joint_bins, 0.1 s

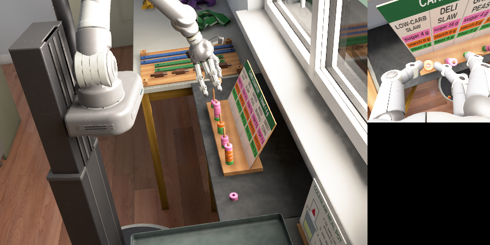R joints -95 43 -41 116 2 26 150, 403 404 166, 40 -6 -91, -17 -98 -1, 23, tips 0 -25 175, 30 95 176, 0 21 178, -30 98 175. Torso joints 879. Camera 531 -1227 1083, -14 81 -56, 99 10 -11

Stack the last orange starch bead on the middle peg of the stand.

130 125 125 137 132 124 128 14 128 127 129 128 128 128 128 129 129 128 128 128 128
